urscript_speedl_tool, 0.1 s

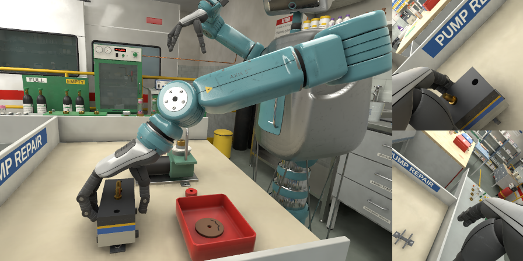R -36 -84 869, 0 100 0, -99 0 -12, 96, tips 15 -12 123, 21 106 124, 4 106 125. L -125 248 375, 0 100 0, 96 0 27, 67, tips 15 -5 124, 24 -88 125, 7 -88 125. Base. Camera 284, 2 24 97, 100 -6 0

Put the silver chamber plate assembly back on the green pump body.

speedl(in_tool([0.000, 0.000, 0.000, 0.00, 0.00, 0.00]), a=5) # right
rq_move(0) # right
set_thumb([0.000, 0.000, 0.000]) # right
set_index([0.000, 0.000, 0.000]) # right
set_middle([0.000, 0.000, 0.000]) # right
speedl(in_tool([-0.005, 0.001, 0.003, 0.00, 0.00, 0.00]), a=5) # left
rq_move(76) # left
set_thumb([0.000, 0.000, 0.000]) # left
set_index([0.000, 0.000, 0.000]) # left
set_middle([0.000, 0.000, 0.000]) # left
set_base([0.000, 0.000, 0.00])
